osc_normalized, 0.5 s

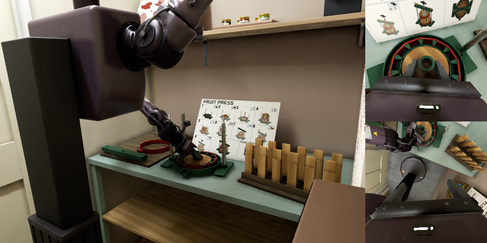R 331 -146 480, 0 0 -100, 42 -91 0, 110. L 528 -50 54, 65 -29 -71, -41 -91 0, 47. Base. Camera -443 -628 495, 81 54 -23, 54 -84 -5

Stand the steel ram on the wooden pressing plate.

[0.000, 0.000, 0.000, 0.000, 0.000, 0.000, -1.00, 0.044, 0.007, 0.445, 0.000, 0.000, 0.000, 0.33, 0.000, 0.000, 0.000]
